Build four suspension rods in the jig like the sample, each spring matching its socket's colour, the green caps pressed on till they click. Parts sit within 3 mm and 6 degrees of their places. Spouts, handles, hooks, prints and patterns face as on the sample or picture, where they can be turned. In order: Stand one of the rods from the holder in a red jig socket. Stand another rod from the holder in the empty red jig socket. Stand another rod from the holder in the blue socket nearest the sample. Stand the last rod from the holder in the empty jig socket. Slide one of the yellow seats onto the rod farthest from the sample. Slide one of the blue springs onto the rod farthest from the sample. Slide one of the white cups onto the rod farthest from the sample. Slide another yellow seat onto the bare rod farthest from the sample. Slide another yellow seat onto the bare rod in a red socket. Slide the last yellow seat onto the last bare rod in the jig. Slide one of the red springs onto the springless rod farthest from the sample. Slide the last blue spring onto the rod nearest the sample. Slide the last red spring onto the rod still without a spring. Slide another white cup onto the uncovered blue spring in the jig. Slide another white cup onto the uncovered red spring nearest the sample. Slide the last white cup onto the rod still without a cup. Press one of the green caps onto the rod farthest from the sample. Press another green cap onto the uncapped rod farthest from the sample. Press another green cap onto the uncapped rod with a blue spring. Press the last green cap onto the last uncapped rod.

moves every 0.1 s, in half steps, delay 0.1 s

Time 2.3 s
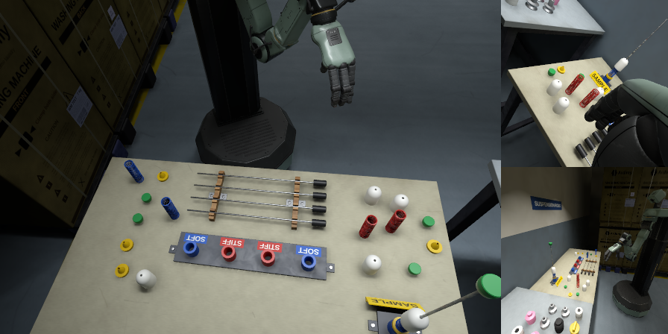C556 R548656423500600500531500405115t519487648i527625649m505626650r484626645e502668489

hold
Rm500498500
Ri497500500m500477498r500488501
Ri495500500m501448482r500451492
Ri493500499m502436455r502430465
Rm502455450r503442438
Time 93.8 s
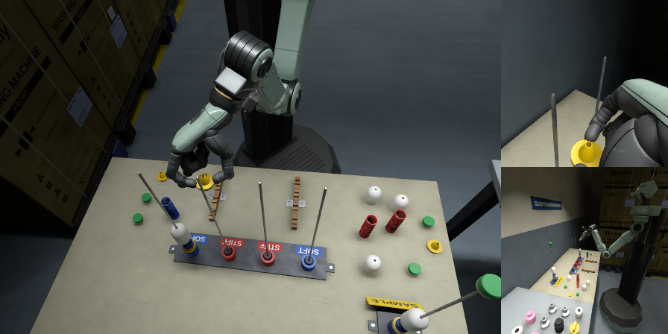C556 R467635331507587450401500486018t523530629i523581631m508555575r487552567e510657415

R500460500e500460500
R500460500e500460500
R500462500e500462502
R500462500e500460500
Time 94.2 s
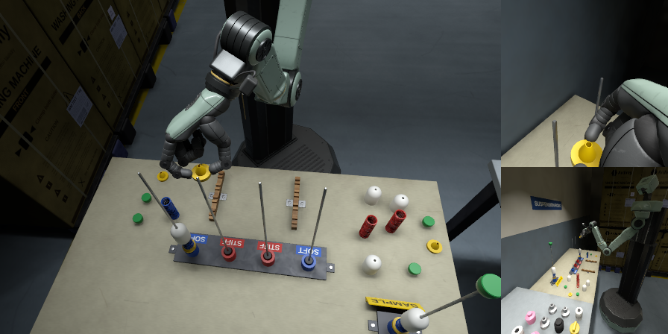C556 R467625331507587450401500486018t523530629i523581631m508555575r487552567e510646415

R500462502e500462500
R500462502e500462500
R500462500e500462500
R500464500e500462502
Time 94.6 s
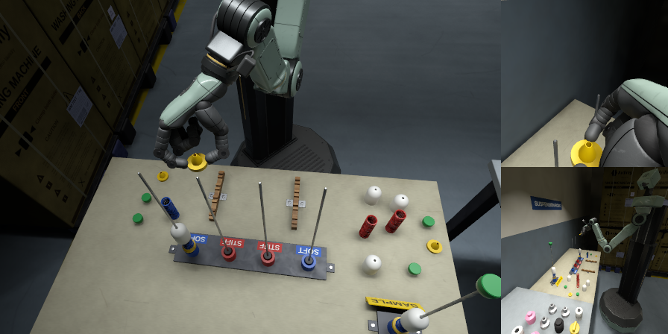C556 R467616331507587450401500486018t523530629i523581631m508555575r487552567e510637415

R500472500e503466508
R500484500e503476508
R500494500
hold
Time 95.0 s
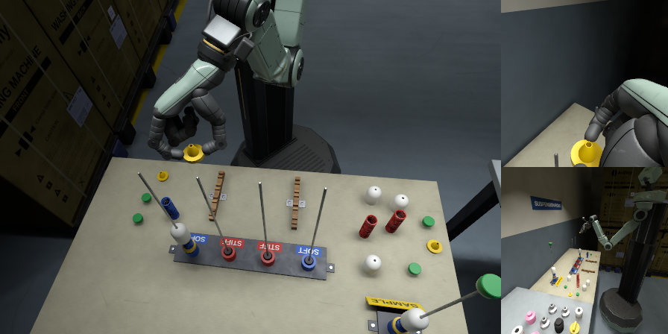C556 R467611331507587450401500486018t523530629i523581631m508555575r487552567e510632416

hold
hold
hold
R505496479502500500500
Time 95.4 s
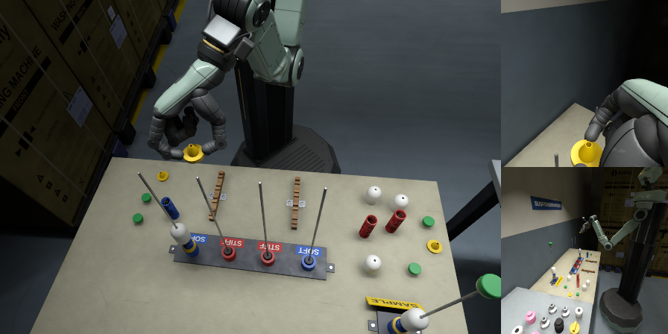C556 R467611331507587450401500486018t523530629i523581631m508555575r487552567e510632416

R509498456
R509506454502500500500
R507514465502500498500
R503518481r500499500
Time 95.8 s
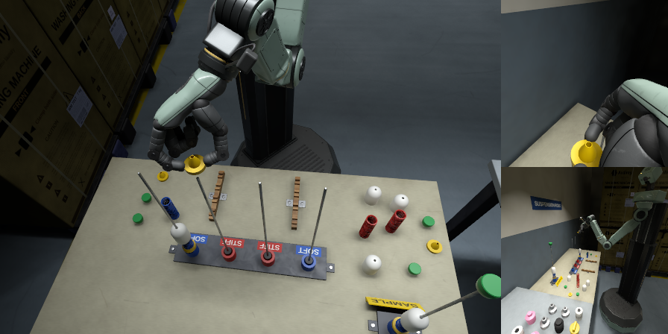C556 R468612323508587452401501486018t523530629i523581631m508555575r487552567e511629411

R501524496500500500500
R500530502
R500536500
R500560500
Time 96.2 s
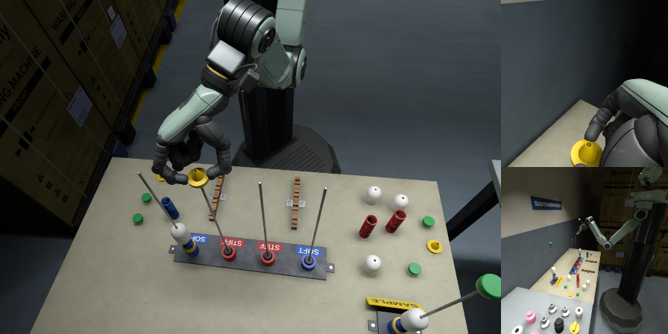C556 R468618322508587452401501486018t523530629i523581631m508555575r487552567e512632415

R500582500
R500594502
R500600502t501511495i502488495
R500602500t501513495i502486495
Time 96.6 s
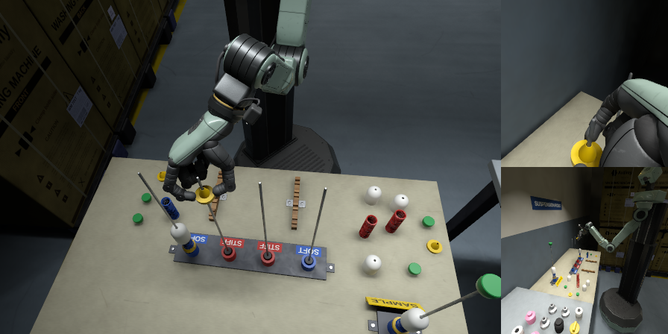C556 R468634321508588452401502486018t523530629i523581631m508555575r487552567e515637422

R500602500t501515494i502485494
R500602500t501517493i503483492
R500602502t501519492i503481491
R500602502t501520491i503480490
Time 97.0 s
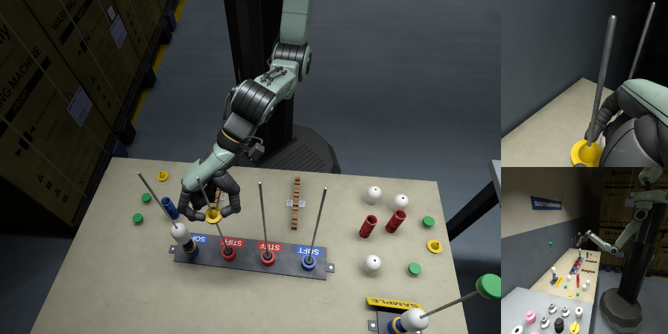C556 R468660321508588452401502486018t523530629i523581631m508555575r487552567e518643434

R500602500
R500602500
R500602500
R500602500
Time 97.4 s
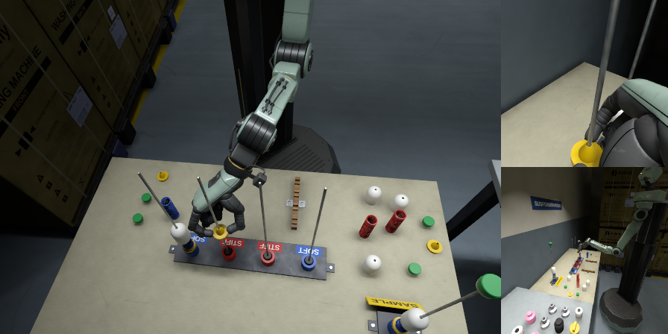C556 R468683321508588452401502486018t523530629i523581631m508555575r487552567e520645438

R500598500
R500582500
R500566500
R500544500
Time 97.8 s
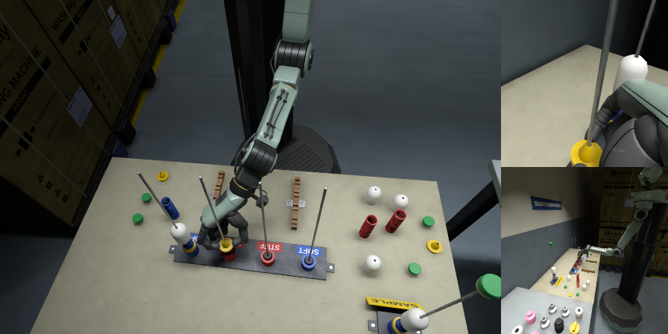C556 R469704321508587452401502486018t523530629i523581631m508555575r487552567e520644438

R500528502
R500514500t501518492i504482491
R500504500t500514494i502486493r500501499
Rt500509496i502490496m500500499
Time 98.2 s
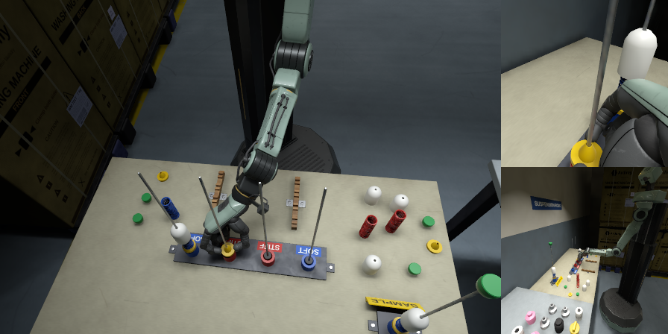C556 R469709321508587452401501486018t523530629i523581631m508555575r487552567e519644437

hold
Rt500507497i501493497m500499500
R500500500500502500500t500502499i500497499m500500501
R500500500500504500500t500499500i499500500
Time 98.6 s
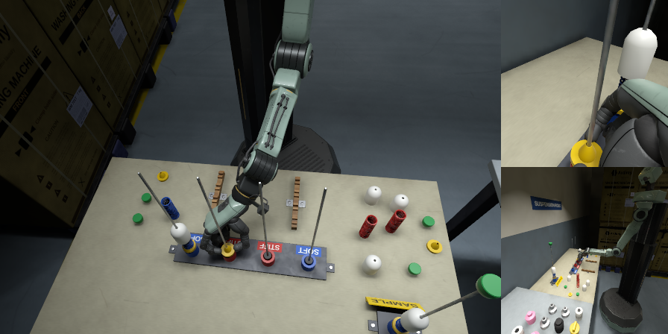C556 R469709321508587452401501486018t523530629i523581631m508554575r487553566e519644437

R500498500500504500500i500501500
R501500504t500498500i500501500
R497500523500502500500i500501500
R491500548t500497500i500503500
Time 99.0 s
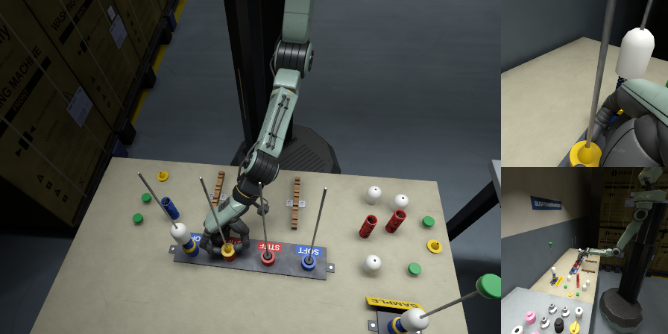C556 R468709322507587452401501488020t523529629i523582631m508555575r487553566e520644437

R482496566500506500500t499495500i499506499m500499504r500498504
R471492573500512500500t499497500m500498508r500496507
R460488579500516500500m500498509r500497509
R450486583500522502500m500499508r500498508
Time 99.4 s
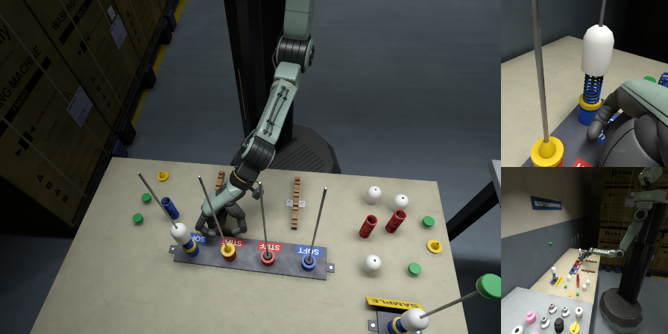C556 R464708335504587452400502494026t522525629i522587631m508553580r487550570e522647448

R446486583498526502500m500500506r500500506
R442486584498526500500i500499500
R440486582500524502500
R437490579500522502500m500500501r500500501
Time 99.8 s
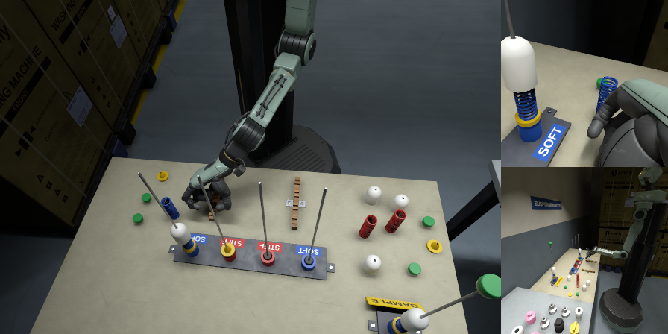C556 R450704356494587451401501514026t522525629i522588630m508552589r487549579e525650460

R433498575500518502500
R431504576500514502500
R431508576500510502500
R429510574500508502500
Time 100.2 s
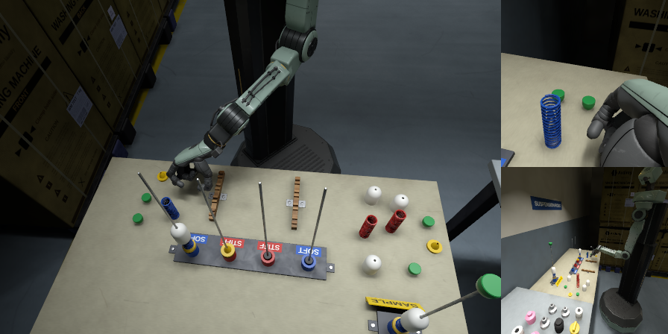C556 R435704373488587452403501525026t522525629i522587630m508552589r487549580e525650465

R428514572
R428518572502504502500
R430520568
R434524557500502502500
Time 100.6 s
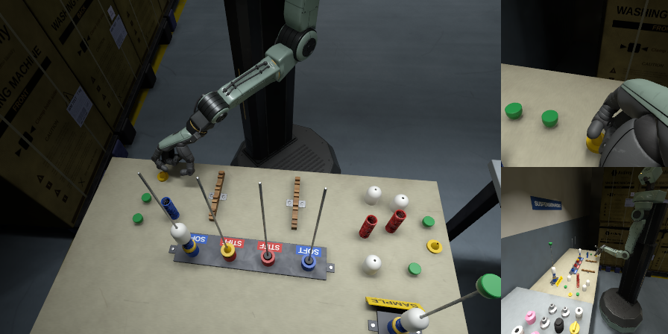C556 R419708389486587452404500528026t522525629i522587630m508552589r487549580e523650465

R449524536
R470524517
R486514504
hold
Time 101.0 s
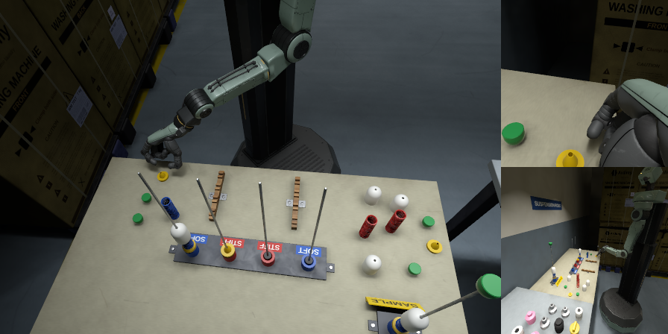C556 R410713396486587452404500529026t522525629i522587630m508552589r487549580e519649464

R500500500500502500500
hold
hold
R498518488
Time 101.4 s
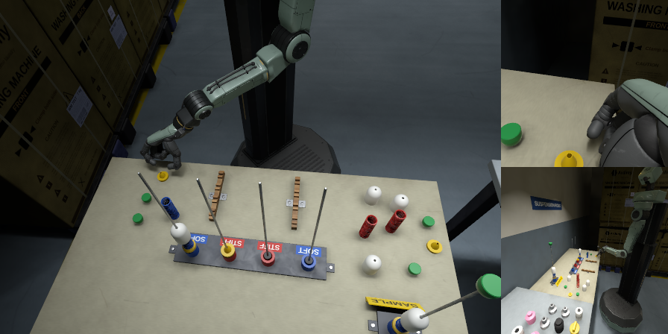C556 R409713396485587452404500530026t522525629i522587630m508552589r487549580e519649464

R494536477
R492540475
R493532479
R496518488
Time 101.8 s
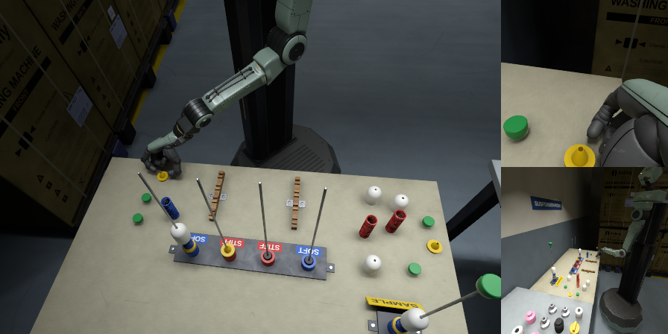C556 R408720392485587452404500529026t522525629i522587630m508552589r487549580e514649460

R499504496
hold
hold
Rt500502500i500498500
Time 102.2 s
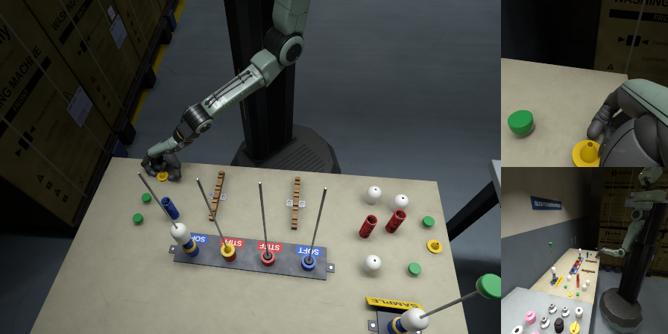C556 R408722391485587452404500530026t522525629i522587630m508552589r487549580e514648459

Rt500506500i501495500
hold
Ri501495500
Ri500495500
Rt500502498i500495498m500500499r500500499
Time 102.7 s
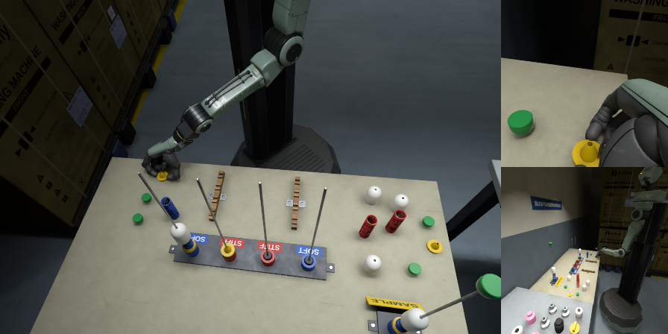C556 R408722391485587452404500530018t522530629i523582631m508552589r487549580e514648459

Rt501508496i501491496m500500496r500500496
Rt501513495i502488494
R500496500m500500496r500500496
R504480497500498500500t500514495i502487495m500500496r500500497
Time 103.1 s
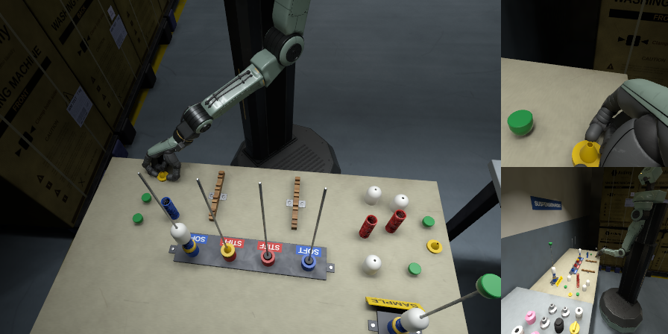C556 R408722391485587452404500530017t523530629i523580630m508552586r487549576e514648459

R509462495t500509497i501491497m500500496r500500497
R524444482500496500500m500500496r500501497
R541432467500492500500m500500496r500501497
R552426459500490500500t501511496i502488496m500500496r500501497
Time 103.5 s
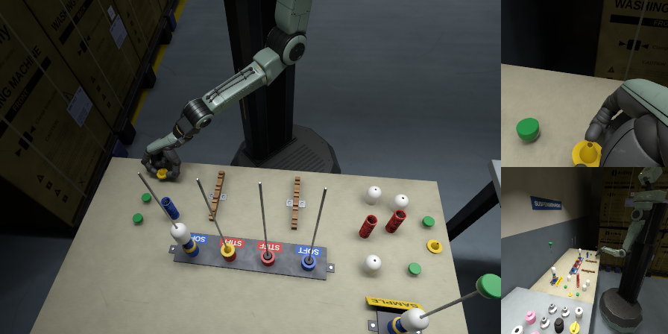C556 R412712388486587452404500527017t522530629i523581631m508552581r487549572e519649462

R558422455500490500500t501513495i502487495m500500497r500501497
R560422454500490500500t501515494i503485493m500501498r500501497
R559422452500488498500t501517493i503483492m500501498r500501498
R559422452500488498500t502519492i504481491m500501499r500501499
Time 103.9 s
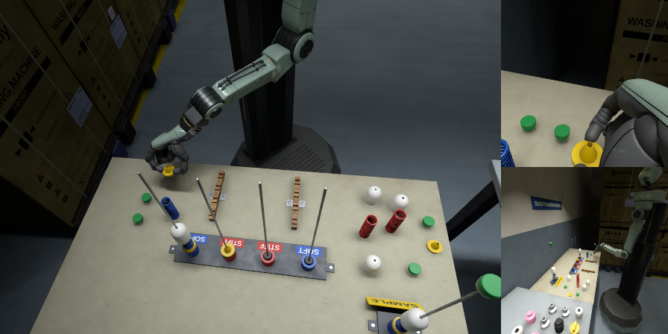C556 R425695379489587452402499520017t522530629i523580631m508553577r487551568e523650464

R559422452500488498500t502520491
R561422452500488498500i503481490
R561422452500490500500
R562424454500490500500
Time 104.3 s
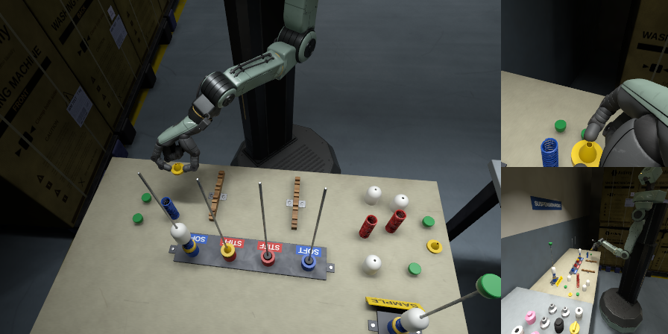C556 R438677368493587451401499512018t523530629i523580631m508554576r487551567e524650462

R559424452498488498500
R559422450498488498500
R561422452500490498500
R561422452500492498500
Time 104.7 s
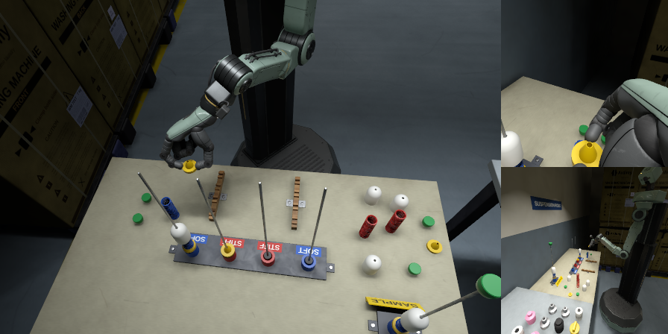C556 R452660358497587450400499505018t523530629i523580631m508554576r487551567e522649456

R559422452500492498500
R559422450500484500500
R559420450500476500500
R559420452500474498500
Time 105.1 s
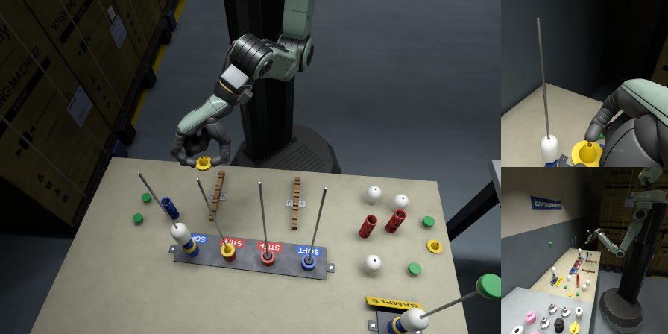C556 R465643348501587450400499496018t523530629i523580631m508554576r487551567e520646444

R559422452500474498500
R559422450500474498500
R559424450502476500500
R559426450500476500500
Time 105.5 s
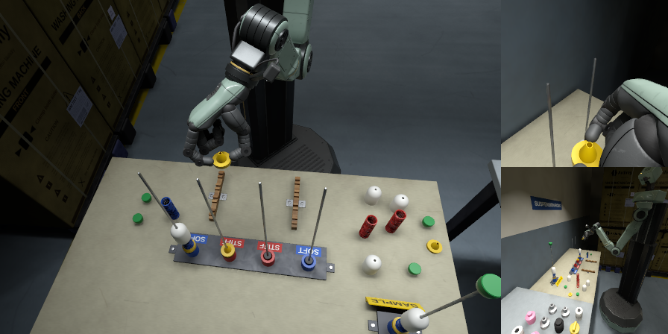C556 R479625337511587451403500477018t523530629i523580631m508554576r487551567e518641429

R555428453500476498500
R545444463500482498500
R530464471500490500500
R516484483500494500500t500518492i503482491
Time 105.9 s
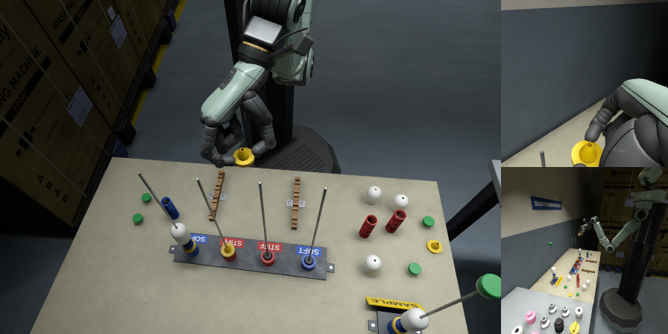C556 R490613329518587454407500463018t523530629i523580631m508554576r487551567e518635418

Rt500514495i503486494m500501499r500501499
R498498502t499510496i502489495
R498498502t499509496i502491496
hold
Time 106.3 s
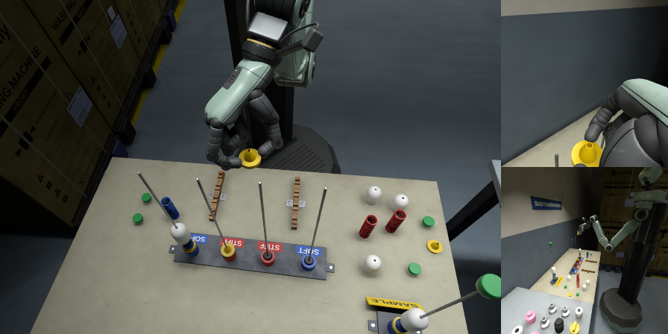C556 R492610327519587454408500461018t522530629i523580631m508555575r487552567e518634416

hold
R509500478500500498500
R518502459
R519508456
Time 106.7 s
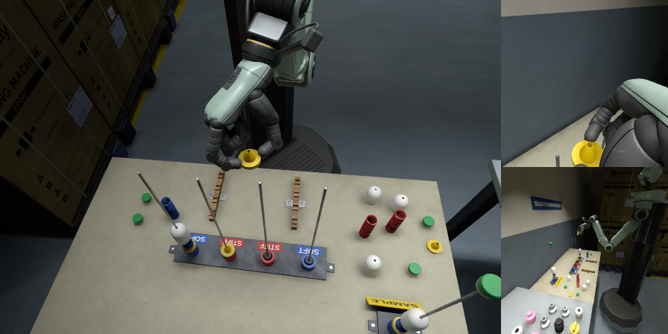C556 R493610323520587454408501461018t522531629i524581631m508555575r487552567e519632414

R517514465
R509518480i501490496m500499501r500499501
R503524493
R500530500
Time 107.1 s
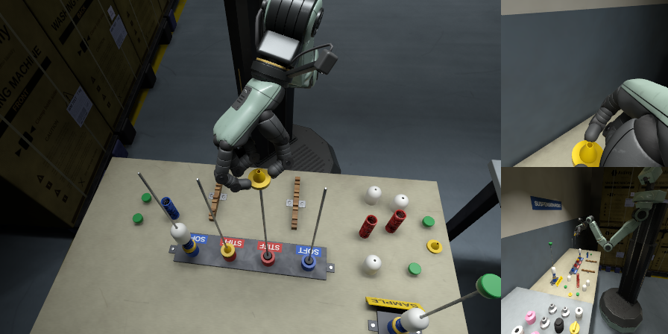C556 R496614317520587455408501461018t522531629i523581631m508554576r487552567e520632414

R500534502
R500554502
R500576500
R500594500
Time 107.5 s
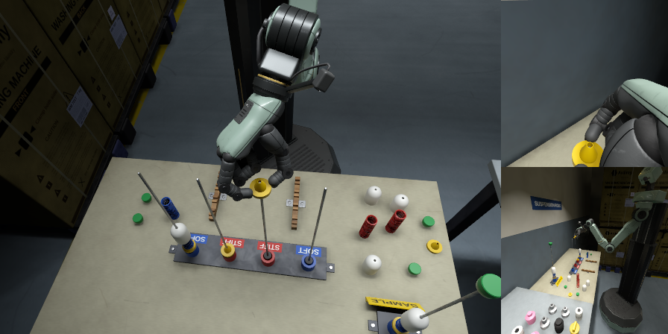C556 R496625317520587455408501461018t522531629i523581631m508554576r487551567e522637421

R500602502t501510496i502489495
R500604502t501512495i502487494
R500604500t502514495i503485493
R500604500t501516494i503484492
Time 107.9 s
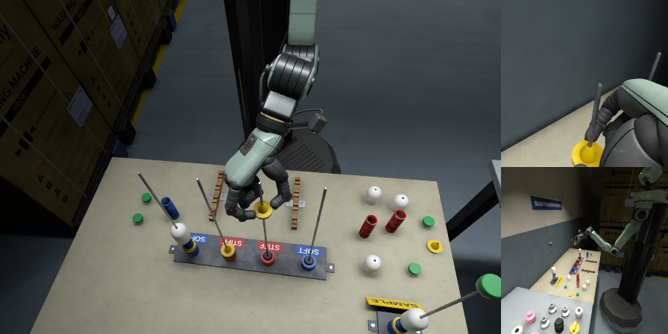C556 R496644317520587455408501461018t522531629i523581631m508554576r487551567e523642431

R500604500t501518493i503482491
R500604500t501520492i503480490
R500606502
R500606502
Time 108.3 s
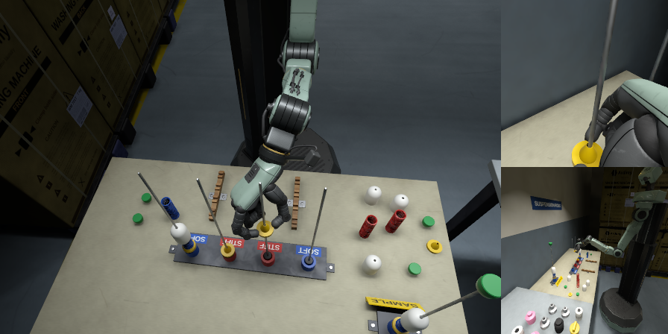C556 R496671317520587455408501461018t522530630i523580631m508554576r487551567e525646441

R500604500
R498604500
R498600500
R500586500
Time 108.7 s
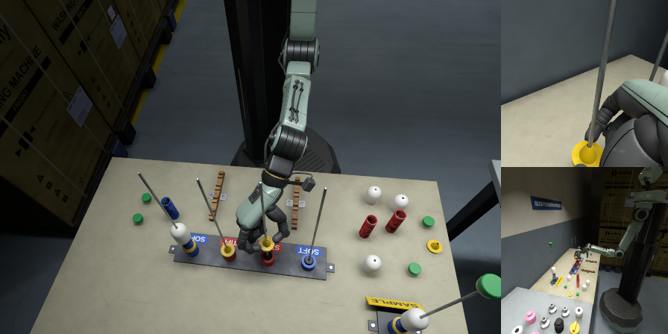C556 R496695317520587455408501461018t522530630i523580631m508554576r487551567e525647443

R500568500
R500548500
R500530500
R500514500t502518492i504482491
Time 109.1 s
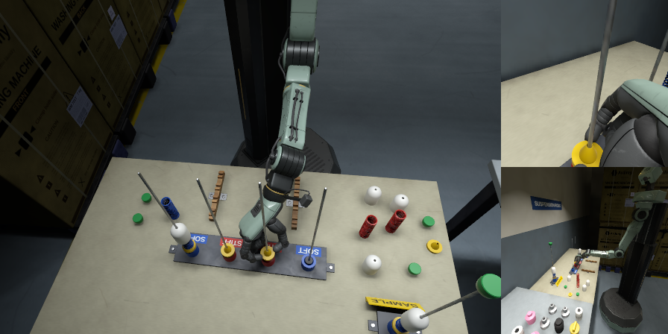C556 R496708317520587454408501461018t522530630i523580631m508554576r487551567e525646442

Rt501514494i503486493m500501499r500501499
Rt501509496i502490496m500501498
Rt500509496m500500499
Rt500507497i501493497
